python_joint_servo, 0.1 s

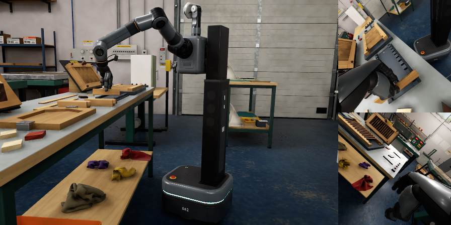R joints -16 54 43 121 86 -93 -23, 402 -481 995, 0 1 -100, 87 50 1, 52, tips 17 12 124, 27 81 125, 6 81 125, -16 81 121. L joints 26 122 -62 92 151 -64 -103, 318 613 912, -8 21 -97, -39 90 22, 0, tips 16 -39 123, 24 -56 125, 6 -56 124, -13 -40 61. Torso joints 619. Base. Camera -727 1844 1051, 46 -87 -17, -88 -47 2
right.servo_j([-0.274, 0.936, 0.757, 2.115, 1.492, -1.616, -0.404])
right.gripper.move(0.052)
right.move_thumb(0.017, 0.012, 0.124)
right.move_index(0.027, 0.081, 0.125)
right.move_middle(0.006, 0.081, 0.125)
right.move_ring(-0.016, 0.081, 0.121)
left.servo_j([0.461, 2.131, -1.076, 1.600, 2.633, -1.119, -1.798])
left.gripper.move(0.000)
left.move_thumb(0.016, -0.039, 0.123)
left.move_index(0.024, -0.056, 0.125)
left.move_middle(0.006, -0.056, 0.124)
left.move_ring(-0.013, -0.040, 0.061)
torso.move(0.619)
base.move(0.000, 0.000, 0.000)

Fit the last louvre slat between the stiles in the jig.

right.servo_j([-0.273, 0.937, 0.755, 2.113, 1.492, -1.615, -0.403])
right.move_index(0.027, 0.082, 0.125)
right.move_middle(0.006, 0.082, 0.125)
right.move_ring(-0.016, 0.082, 0.121)
left.servo_j([0.478, 2.182, -1.038, 1.654, 2.625, -1.144, -1.737])
left.move_thumb(0.020, -0.064, 0.112)
left.move_index(0.023, -0.042, 0.119)
left.move_middle(0.006, -0.045, 0.119)
left.move_ring(-0.013, -0.040, 0.058)
